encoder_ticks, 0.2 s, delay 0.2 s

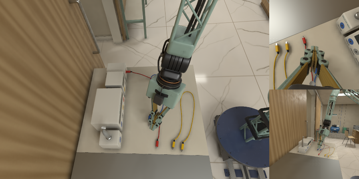R joints 7 50 121 -73 -22 19, 768 33 82, 29 33 -90, 75 -66 0, 0. Torso joints 295. Base. Camera 806 284 818, 3 -53 -85, -99 13 -11
2127,2621,3424,1220,1795,2262,0,295,0,0,2048

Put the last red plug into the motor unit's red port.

2112,2626,3396,1050,1783,2330,29,295,0,0,2048
